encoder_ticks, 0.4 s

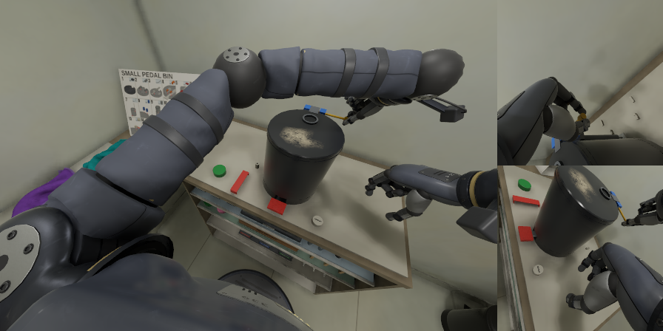R joints 120 69 -107 139 87 -57 31, 392 -166 211, 0 0 -100, 74 67 0, 28, tips 15 17 125, 15 76 126, 6 44 74, -10 40 66, -22 39 60. L joints 104 -6 -93 66 57 -94 61, 623 -65 252, 10 37 -92, -99 5 -9, 1, tips 15 -34 124, 16 -55 126, 6 -45 63, -10 -42 56, -22 -42 51. Torso joints 680. Base. Camera 120 31 546, 58 26 -77, 41 -91 0
3412,2836,831,3625,3040,1402,2399,28,15,17,125,15,76,126,6,44,74,-10,40,66,-22,39,60,3226,1979,991,2803,2698,979,2738,1,15,-34,124,16,-55,126,6,-45,63,-10,-42,56,-22,-42,51,680,0,0,2048

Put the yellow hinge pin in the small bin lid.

3412,2836,831,3626,3040,1402,2399,27,15,17,125,15,76,126,6,44,74,-10,41,66,-21,39,59,3226,1978,983,2795,2694,967,2737,0,17,-50,118,19,-38,118,6,-45,62,-10,-44,55,-22,-42,51,680,0,0,2048
